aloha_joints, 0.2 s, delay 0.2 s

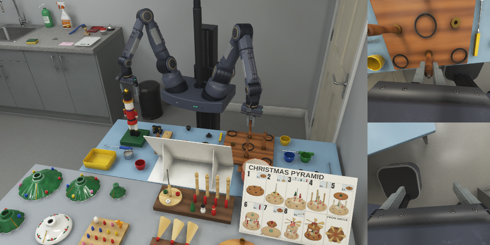R joints 10 2 -23 127 -24 42 -17, 271 -380 891, 0 0 -100, 0 -100 0, 110. L joints 21 13 -26 113 -13 42 143, 298 464 872, 0 0 -100, 0 -100 0, 17. Torso joints 478. Base. Camera 1705 822 1902, -71 -40 -58, -45 89 -6
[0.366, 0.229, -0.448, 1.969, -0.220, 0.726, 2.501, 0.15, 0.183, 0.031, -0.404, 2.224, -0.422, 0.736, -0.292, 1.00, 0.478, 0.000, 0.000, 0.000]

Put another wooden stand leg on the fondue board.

[0.488, 0.222, -0.304, 1.975, -0.279, 0.724, 1.612, 0.00, 0.182, 0.030, -0.404, 2.224, -0.423, 0.738, -0.291, 1.00, 0.478, 0.000, 0.000, 0.000]
